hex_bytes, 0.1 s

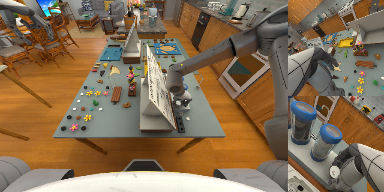R 230 523 373, -9 100 2, 99 9 14, 36, tips 14 24 134, 26 77 135, 7 76 135, -11 44 72. L -450 162 453, 0 100 0, -70 0 -71, 62, tips 12 -12 134, 26 -90 135, 6 -90 135, -11 -43 71. Base. Head 0 50. Camera 593, 0 77 64, 100 0 0

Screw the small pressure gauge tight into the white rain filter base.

7FD7F98057EB830A2FD0E8068547E87FA7D87F38017EC7F28008007EC800800800800800800674800800800800800800800800800800800800800800800800800
